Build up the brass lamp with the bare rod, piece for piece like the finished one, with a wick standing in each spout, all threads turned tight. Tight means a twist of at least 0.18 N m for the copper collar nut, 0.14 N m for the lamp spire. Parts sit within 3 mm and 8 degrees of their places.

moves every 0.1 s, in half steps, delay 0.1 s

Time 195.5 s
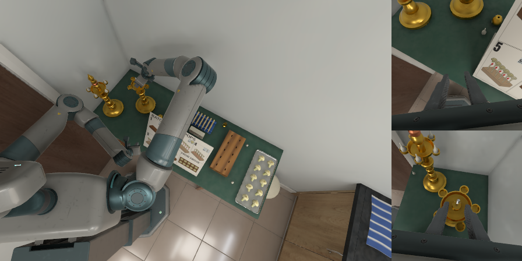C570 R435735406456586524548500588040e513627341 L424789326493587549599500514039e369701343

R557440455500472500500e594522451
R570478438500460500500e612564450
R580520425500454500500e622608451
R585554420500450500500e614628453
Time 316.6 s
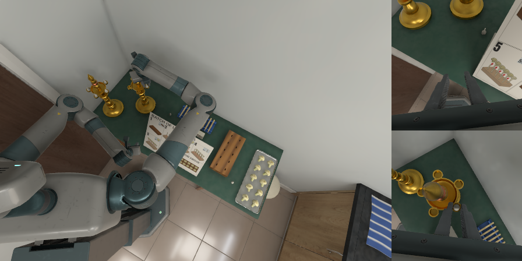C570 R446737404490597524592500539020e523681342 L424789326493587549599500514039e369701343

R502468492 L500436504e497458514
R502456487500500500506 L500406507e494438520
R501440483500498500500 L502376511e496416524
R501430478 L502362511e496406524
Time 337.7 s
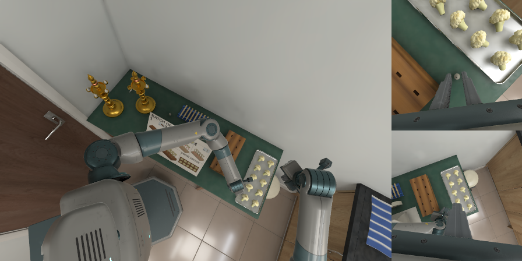C570 R611689266522596514553500415000e579651178 L588802269524597510539500408026e527693320

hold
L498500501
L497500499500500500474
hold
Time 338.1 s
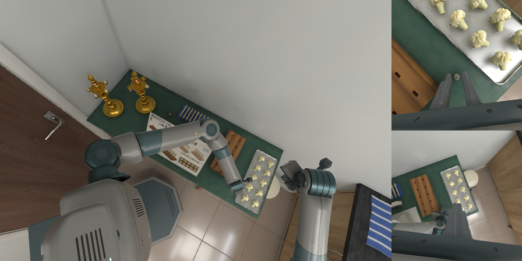C570 R611689266522596514553500415000e579651179 L588803269524597510539500408023e527694320

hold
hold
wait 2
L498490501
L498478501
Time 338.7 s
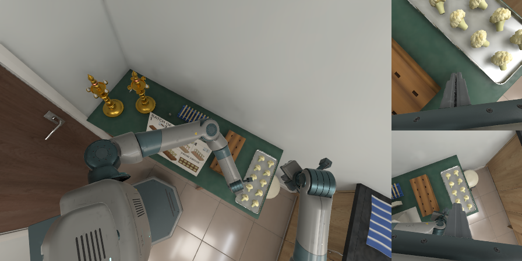C570 R611689266522596514553500415000e579651179 L588803269524597510540500408002e527694320

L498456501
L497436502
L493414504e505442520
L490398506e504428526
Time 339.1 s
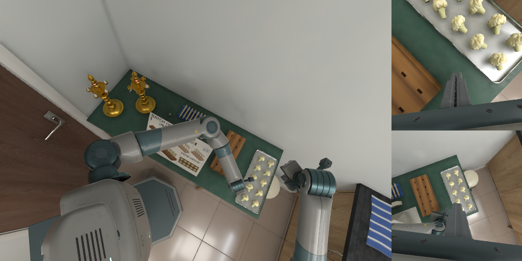C570 R611689266522596514553500415000e579651179 L588796269524596510539500408002e527691321

L485380509
L481368514
L477358516
L475352517e486402542
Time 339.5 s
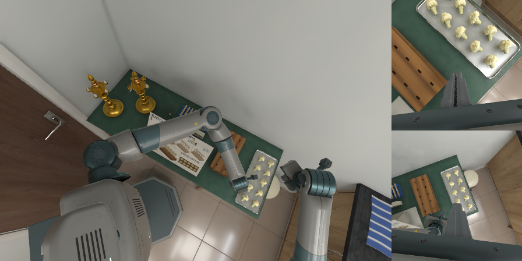C570 R611689266522596514553500415000e579651178 L587778271524596510539500408002e527679327

L473350521e480398543
L470350528e473396545
L461356540
L452364555
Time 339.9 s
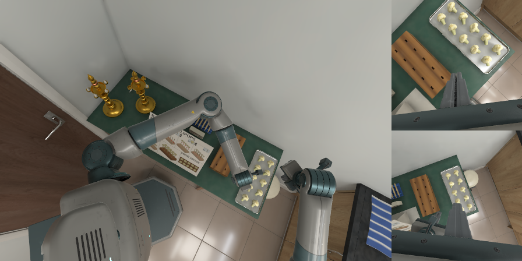C570 R611689266522596514553500415000e579651179 L583755274525596510539500408002e524663334

L439380573
L431394587
L424414601e411446595
L420430610e402456596
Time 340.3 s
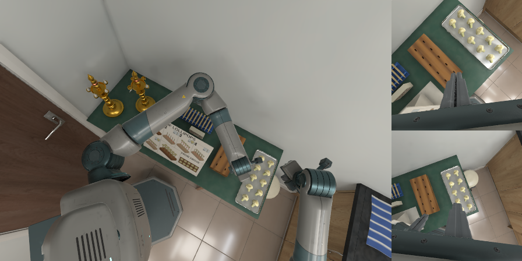C570 R611689267522596514553500415000e579651179 L574737285525596510539500408002e515650345

L415446618e391468598
L415458621e383478596
L412468624501494502500
L411476626501488502500
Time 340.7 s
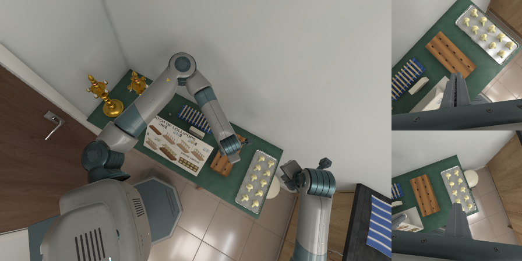C570 R611689267522596514553500415000e579651178 L562728303525596510539499408002e498644361

L408482625501480502500
L405486624501472502500
L403488621501466502500e370512564
L398488617501462502500e369512555
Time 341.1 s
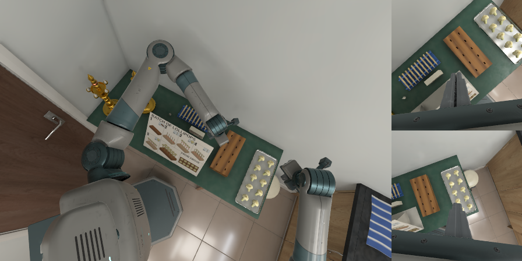C570 R611689267523596514553500415000e579651178 L547726323523597512549500413002e477644374

L393488613500460500500e364512546
L388488609501460502500
L384486605501458502500
L378486599501456502500
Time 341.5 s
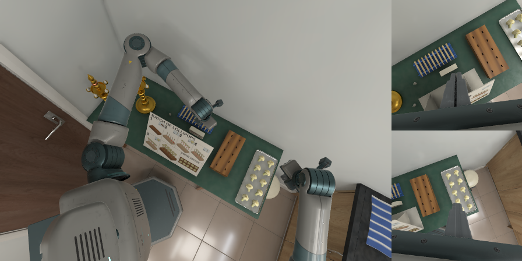C570 R611689267522596514553500415000e579651179 L531724341520597517566499425002e455646382

L373488592501454502500
L370488587501454502500
R498498497 L367488582501454502500
L365488578501454502500
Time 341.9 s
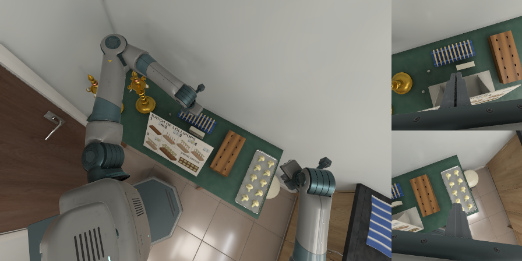C570 R611689267522596514553500415000e579651179 L512722356515597521582499443002e432652386

L361488572501452502500
L358488566501452502500
L356488563501452502500
L354488560501454502500
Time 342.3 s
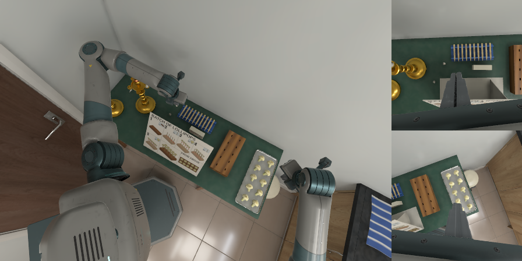C570 R610689267522596514553500415000e579651179 L490721368510597524594499465002e408661384

L352488558501454502500e369578451
L352490558501456502500e381574444
L354494557501456502500e380558438
L355496559501458502500e383528431
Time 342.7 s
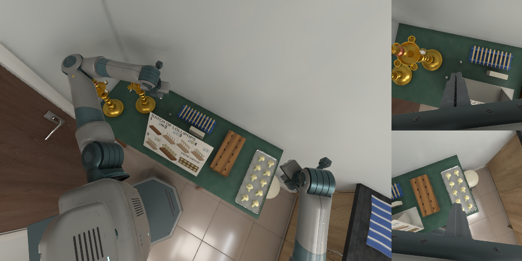C570 R610689267522596514553500415000e579651179 L468719377504597525599499489002e386673376

L356498560501460502500e381498425
L362502562501462502500e390472424
L377518559501466502500e405456429
L398534556502472503500e421448441
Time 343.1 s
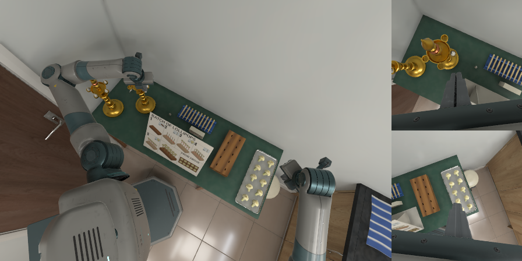C570 R610689267522596514553500415000e579652179 L446720387498597525599499510002e367676365

L430540543503478501500e452458459
L457538529503486501500
L478526514
L489512505
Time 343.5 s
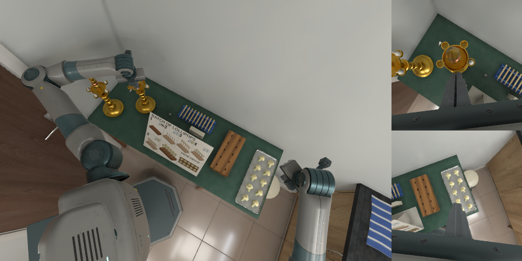C570 R610689267523596514553500415000e579652179 L435726393494597525598500521002e357670357

hold
hold
hold
hold
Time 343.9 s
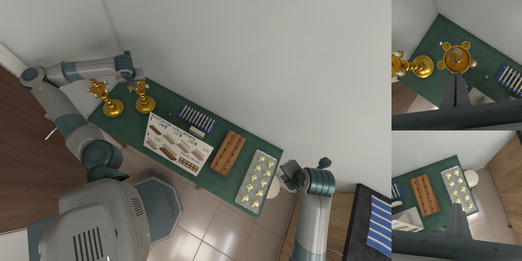C570 R610689267523596514553500415000e579652179 L434727394494597525598500522002e356669356

hold
hold
L501498497
L502496496
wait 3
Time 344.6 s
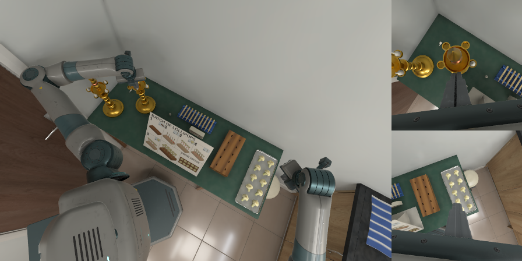C570 R610689267523596514553500415000e579652179 L435727394494597525598500522002e356669356

hold
L497506495
L497516495
L497530495
L497542495
L497542495
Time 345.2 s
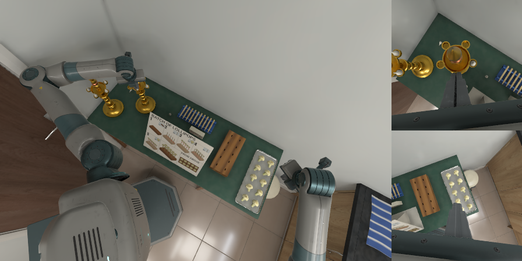C570 R610689267523596514553500415000e579652179 L435730394494597525598500522002e356669356

L498536497
L498524497
L498516497
hold
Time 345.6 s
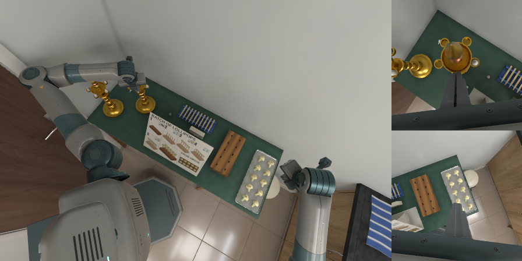C570 R611689267523596514553500415000e579652179 L435736394494597525598500522002e356669355

L501504497500500500518
Le506506506
hold
hold
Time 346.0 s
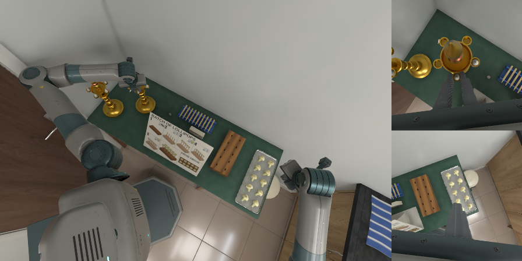C570 R610689267523596514553500415000e579652179 L435737394494597525598500522020e356669356

hold
L498498497
hold
hold
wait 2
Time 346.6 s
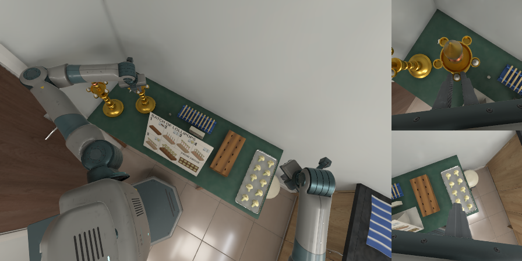C570 R610689267523596514553500415000e579652179 L435737394494597525598500522020e356669356

Le502484503
Le502466503
Le503450505
Le509442506
Le509434506
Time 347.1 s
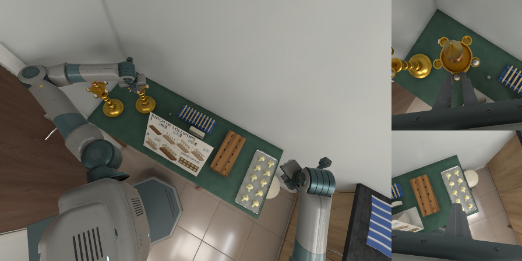C570 R610689267523596514553500415000e579651179 L435737393494597525598500522020e356667356

Le511424507
Le513440506
Le513442506
Le516446507
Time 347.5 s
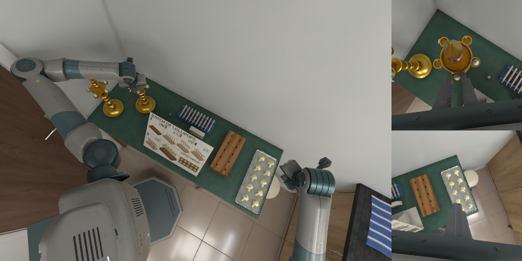C570 R611689267523596514553500415000e579652179 L435737394494597525598500522020e357657356

Le518442506
Le520444506
Le519444505
Le522444505
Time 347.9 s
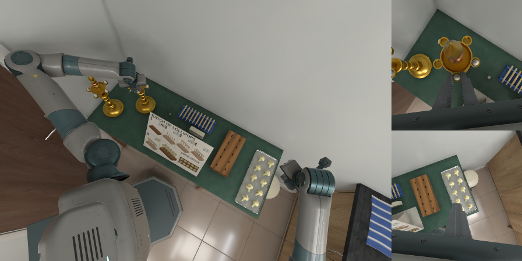C570 R610689267523596514553500415000e579652179 L434737394494597525597500522020e359648357

Le525446506
Le526444505
Le529446506
hold
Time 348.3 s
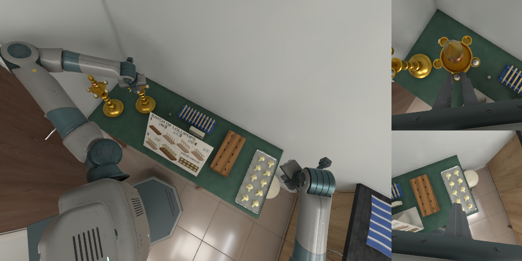C570 R611689267523596514553500415000e579651179 L435737394494597525598500522020e363639357

Le517474504
hold
hold
hold
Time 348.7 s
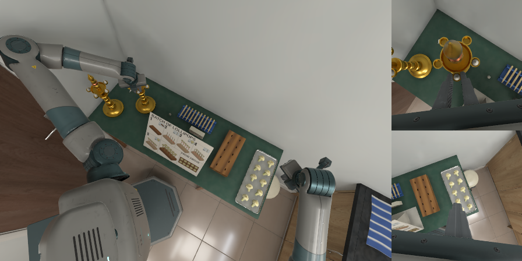C570 R611689267523596514553500415000e579651179 L435737394494597525598500522020e365633357

hold
L500490496
L500482493
L500466488
L501454486500500500514
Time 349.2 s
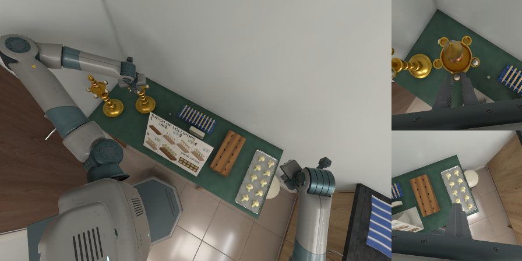C570 R610689267523596514553500415000e579651179 L435737393494597525598500522020e365633357

L503434482499504498500
L502416480496510498500
L499392487492522498500e472472458
L492376498487530498500e470472455
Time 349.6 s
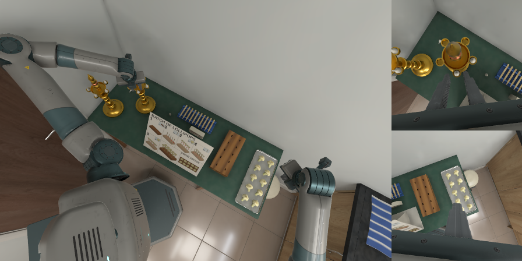C570 R611689267523596514553500415000e579651179 L435728391495597525598500521034e363629353

L479380523486536499500e470482460
L466396544486538499500
L457428559486538499500
L453456564488534500500
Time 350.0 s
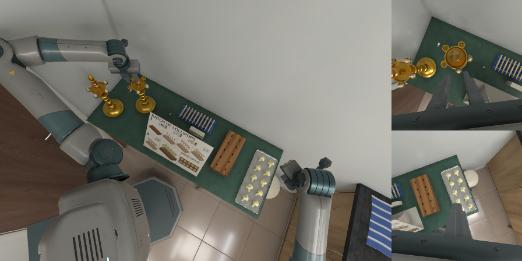C570 R610689267523596514553500415000e579652179 L433710394499598519600500504034e358626346

L454478563488530500500
L455490561491528501500
L457496557492526502500
L456498558492526502500
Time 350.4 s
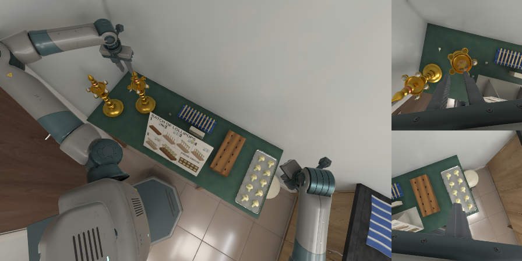C570 R610689267523596514553500415000e579652179 L426705404502599511599499486034e356628346

L451498565490528504500
L443498575489532505500
L434500588487538506500
L426508597485544507500
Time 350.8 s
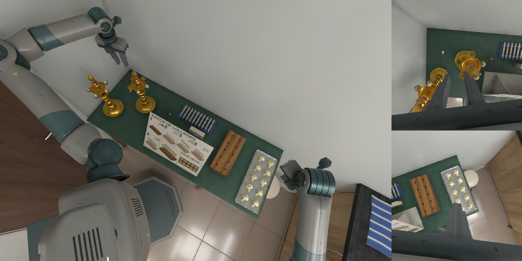C570 R611689267523596514553500415000e579652179 L419705414502600505596500471034e358631349

L424530598486546508500
L429558591487546510500
L444592570488546512500
L460618546488542512500
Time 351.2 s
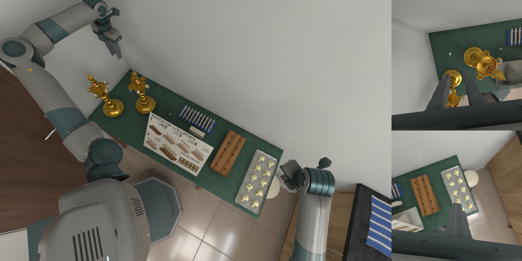C570 R610689267523596514553500415000e579652179 L408709429500600497586499449034e365637358

L475632525492534510500
L486636511495526508500
L492640502
L496642498
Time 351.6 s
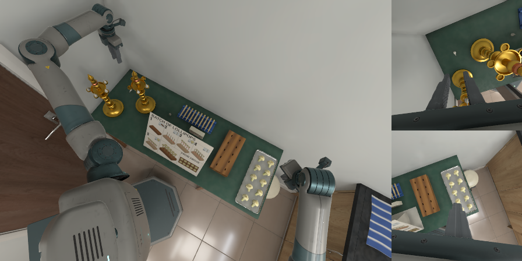C570 R611689267523596514553500415000e579652178 L403728436494599491575499433034e371645365

L498646497
L498648497501500502500
L499650498
L499648498
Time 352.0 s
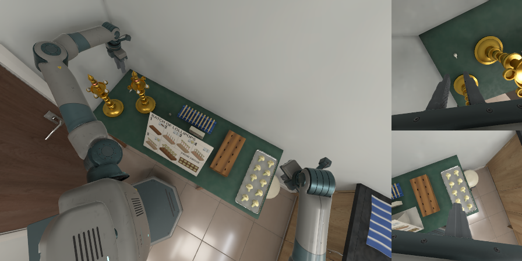C570 R610689267523596514553500415000e579652178 L403751436492599491572499431034e376651370

L498646497
L498642497
L498636497
L497624499
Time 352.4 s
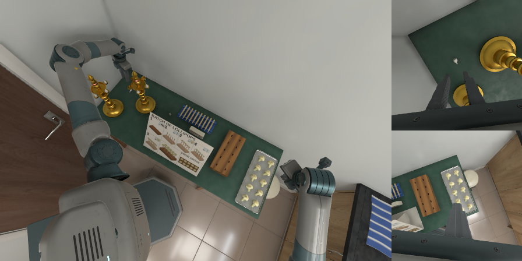C570 R611689267523596514553500415000e579652178 L403775436492599490572499431034e384660375

L497600499
L497572499
L499542498
hold
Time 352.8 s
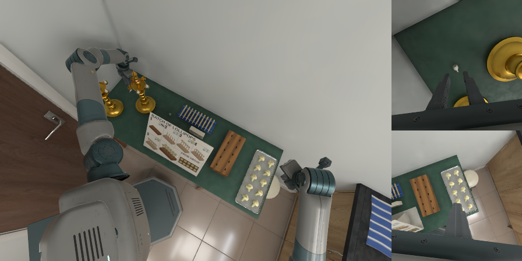C570 R611689267523596514553500415000e579652178 L403792436492599491572499431034e393668380

L498504497
hold
hold
hold
